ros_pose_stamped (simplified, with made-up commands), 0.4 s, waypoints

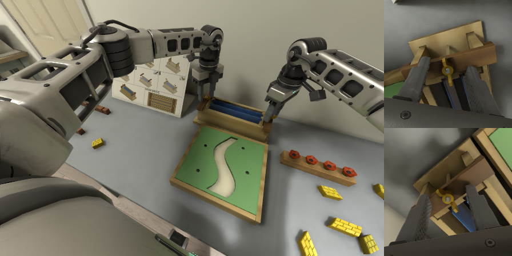R 574 -60 964, 0 -1 -100, -89 46 -1, 46. L 582 197 965, 0 -1 -100, 86 -52 1, 46. Base. Head 26 47. Camera 112 35 1299, 61 30 -73, 44 -90 0
right_pose: {position: {x: 0.5738, y: -0.0598, z: 0.9641}, orientation: {x: 0.518, y: -0.856, z: 0.005, w: 0.003}}
right_gripper: {position: 0.0457}
left_pose: {position: {x: 0.5821, y: 0.1967, z: 0.9648}, orientation: {x: 0.871, y: 0.492, z: -0.001, w: 0.004}}
left_gripper: {position: 0.0457}
base: {forward: 0.0000, left: 0.0000, turn_left: 0.000}
head: {pan: 0.451, tilt: 0.822}

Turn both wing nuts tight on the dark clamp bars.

right_pose: {position: {x: 0.5640, y: -0.0693, z: 1.0136}, orientation: {x: 0.539, y: -0.842, z: 0.001, w: -0.011}}
left_pose: {position: {x: 0.5706, y: 0.2051, z: 1.0139}, orientation: {x: 0.857, y: 0.516, z: 0.005, w: 0.011}}
